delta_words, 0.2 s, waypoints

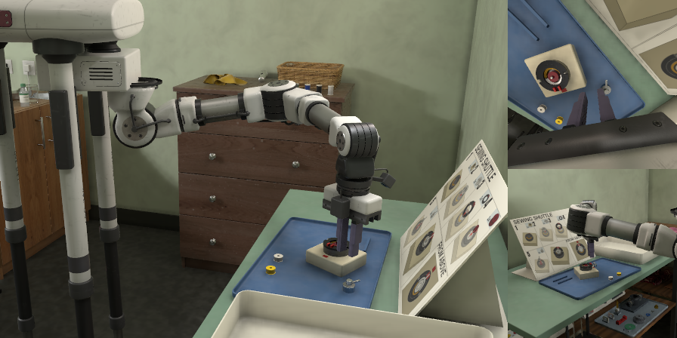R 198 478 1012, -1 100 1, 65 1 -76, 20. Base. Camera 558, 1 30 95, 100 -2 0

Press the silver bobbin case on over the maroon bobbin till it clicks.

R right 4 down 18 near 31 cw 2 B500500500
